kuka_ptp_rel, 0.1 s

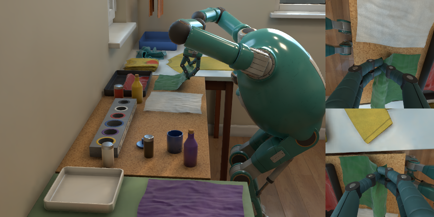R joints 116 92 -60 138 105 -91 -109, 390 -225 89, 14 1 -99, -99 -7 -14, 0, tips 0 -6 146, 12 3 147, -12 0 146. L joints 140 43 -80 119 -76 86 110, 378 -17 87, 13 1 -99, 99 8 13, 0, tips 0 10 145, 12 -1 145, -12 -2 146. Torso joints 317. Base. Camera 224 1875 663, 14 -92 -37, -99 -15 0

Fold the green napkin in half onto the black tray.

R: PTP_REL {A1 0.68, A2 0.11, A3 0.82, A4 -0.54, A5 -0.46, A6 -0.14, A7 -0.36}
L: PTP_REL {A1 1.10, A2 0.12, A3 0.20, A4 -0.46, A5 -0.29, A6 1.11, A7 -0.32}
L: GRIP(0.4)
